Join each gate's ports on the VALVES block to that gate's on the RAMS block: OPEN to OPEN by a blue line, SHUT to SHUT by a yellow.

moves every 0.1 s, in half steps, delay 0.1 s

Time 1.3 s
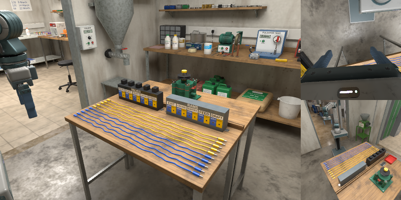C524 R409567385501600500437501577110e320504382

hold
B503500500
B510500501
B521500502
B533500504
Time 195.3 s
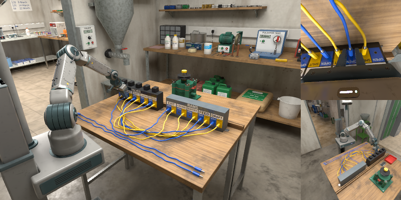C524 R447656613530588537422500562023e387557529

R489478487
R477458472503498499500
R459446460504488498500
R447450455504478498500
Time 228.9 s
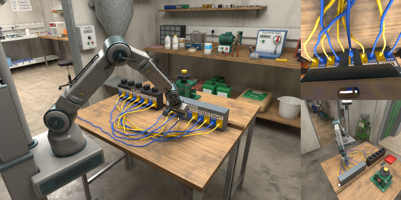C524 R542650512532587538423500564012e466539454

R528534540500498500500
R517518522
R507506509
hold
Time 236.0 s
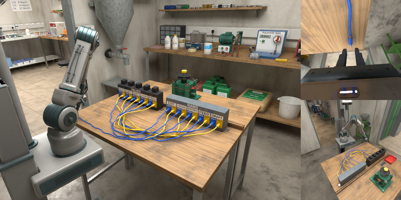C524 R367655561461587531437500423022e423532503

hold
hold
hold
R504518498500506500500
R508538495500510500500
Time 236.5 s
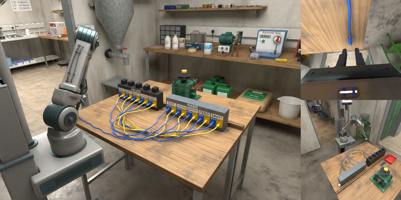C524 R367655561461587532436500423022e423532503

R505548496500508500500
R504542498500504500500
R501530498
R502520501
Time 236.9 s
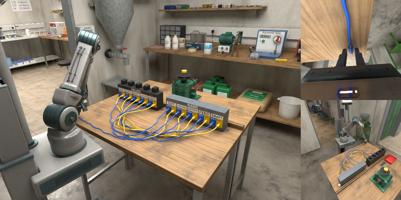C524 R368664560463587533433500426022e422537509

hold
R500504500
hold
R500504500500500500478
hold
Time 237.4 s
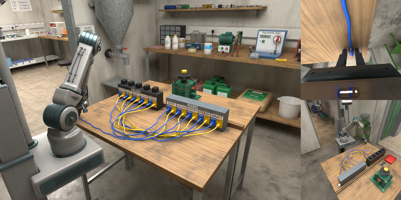C524 R368666560463587534433500426022e423538511

hold
hold
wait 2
R501476498497508501500
R504448498497518501500
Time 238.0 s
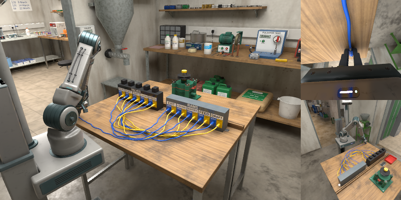C524 R369666560463586534433501426012e423538511

R513432505500528500500
R520440514501534498500
R528458523500538500500
R530474527500538500500
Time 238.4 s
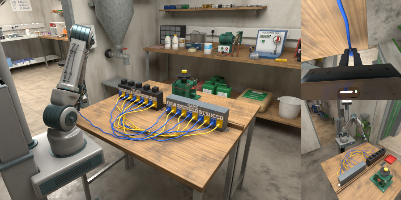C524 R371654562470587540421500439012e416529501

R534484529500538500500
R531484530501538498500
R531484530501540498500
R531484530500540500500
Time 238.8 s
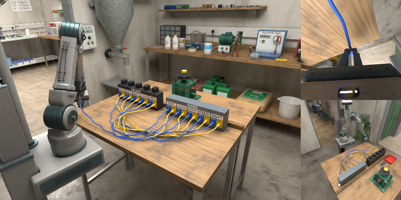C524 R377650567481587546407500463012e407524497

R535486532500538500500
R536488533500538500500
R540490535500538500500
R542492539500540500500
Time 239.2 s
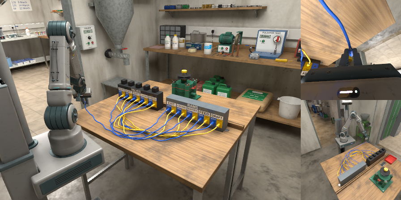C524 R384647574494587550401499489012e395523495

R548496545501540498500
R550500548501540498500e410532523
R558504555499538497500e412544534
R561506562501538498500e422554542
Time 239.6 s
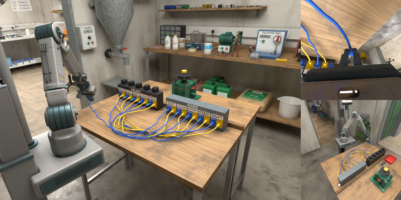C524 R394646582508587549402499517012e379527498

R572510568501540498500e436566553
R577514571500540500500e447576562
R577518573500538500500
R575520574500536500500
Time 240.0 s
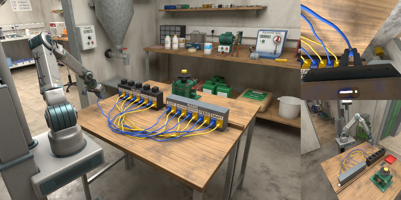C524 R407648596522587545410500543012e366540508

R570522571501528498500
R564526565501518498500
R554528555502510501500
R539524544
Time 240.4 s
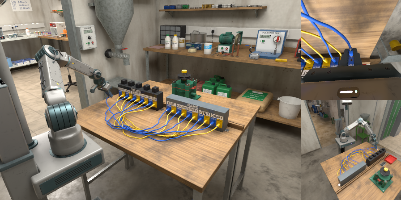C524 R421653611531587539420501560012e364557522

R520514526
hold
hold
hold
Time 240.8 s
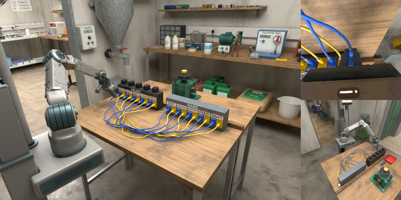C524 R427656617530587539421500562012e368563527

R500500500
hold
R502500504500502500500
R511498513497504501500
R516498524497504501500
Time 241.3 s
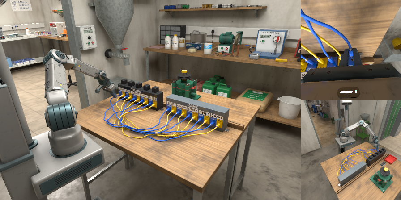C524 R427656617531587539422500562012e368563528

R519498523e507526516
R515500518500502500500e506520513
R510500515e508514510
R511500513e511510509
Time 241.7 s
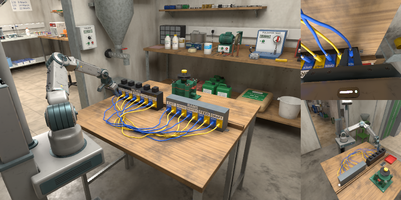C524 R430656621531587537423500564012e370568531

R514500515e513512510
R518500520503500499500
R521500527
R525500529504500498500
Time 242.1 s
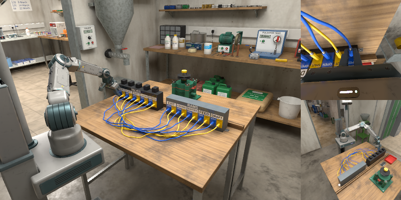C524 R432656624531588537423500564012e372570532

R521500527503500499500
R516498521
R510498511
R503498502
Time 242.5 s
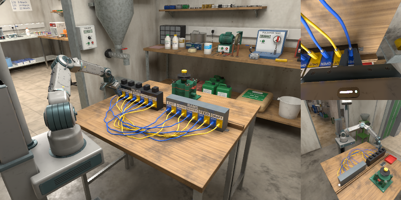C524 R433656625530589535423501563013e375572534

hold
R503496502
R503496502
hold
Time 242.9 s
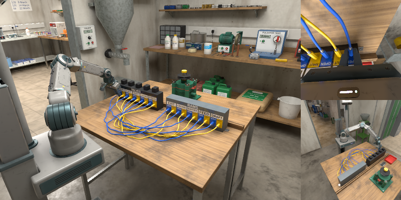C524 R433656625530588537423500563012e374570533

hold
R503496499
R501496498
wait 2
R499496497500502500510
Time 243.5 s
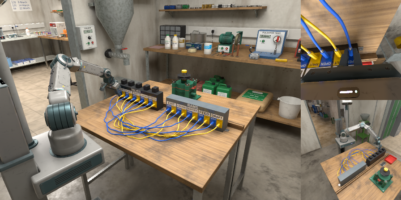C524 R433656625531587538423500563012e374570533

hold
R499498497
hold
R498496496
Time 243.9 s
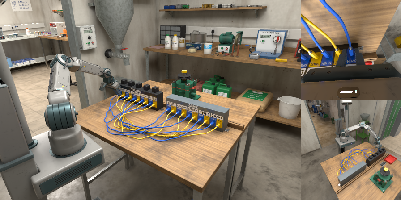C524 R433656625531587537423500564022e373570533

R489476484501498498500
R480452467501496498505
R477434449
R480428435501498498509e468426444
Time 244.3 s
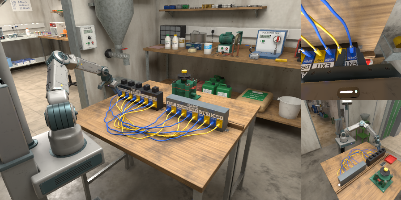C524 R430649620531587538422500563027e371565530

R490428422e473422435
R500428414500500500509e482420432
R506428411
R505430412500500500510
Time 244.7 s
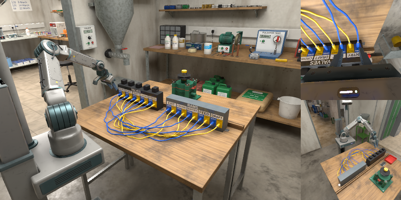C524 R428634604531586539422500562045e366549517

R503430411
R504430410498500499509
R506430411
R506432415497500501506
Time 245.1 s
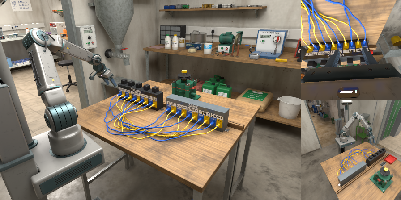C524 R429620586531586540421500562064e365533500

R505442429e497462426
R504456446
R502478473500502500500
R501492491
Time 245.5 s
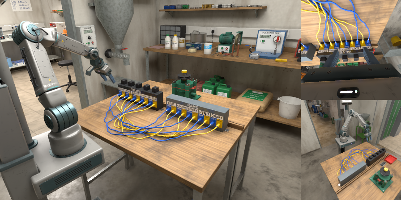C524 R430609573531587539421500562070e365524484

hold
hold
R500500500
hold
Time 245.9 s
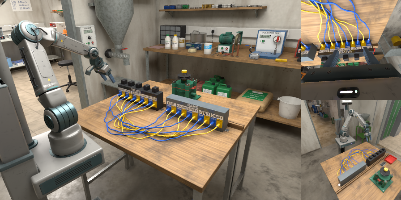C524 R430609573531587539422500562070e365524483

hold
hold
hold
hold
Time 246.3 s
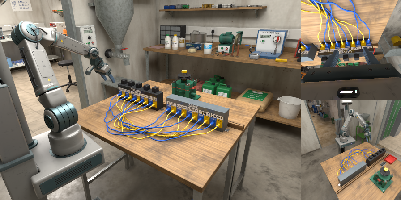C524 R430609573531587539422500562070e365524483

hold
hold
hold
hold
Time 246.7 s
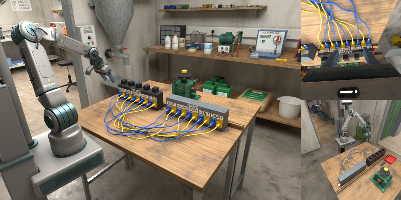C524 R430609573531587539422500562070e365524483

done
